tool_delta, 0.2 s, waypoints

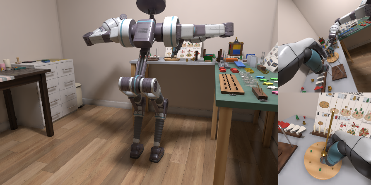R 368 190 2205, -37 92 15, 39 1 92, 16, tips 22 32 154, 23 84 155, 9 54 90. L 17 -57 2229, 37 93 -6, -92 38 12, 32, tips 21 -32 153, 30 -84 155, 6 -84 154. Base. Camera 1032, -1 26 97, 100 2 0

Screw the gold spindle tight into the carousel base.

R501502499514502469499t500500500i500499500m500500503 L499500500500500500499t500501500i500500500 B500500500
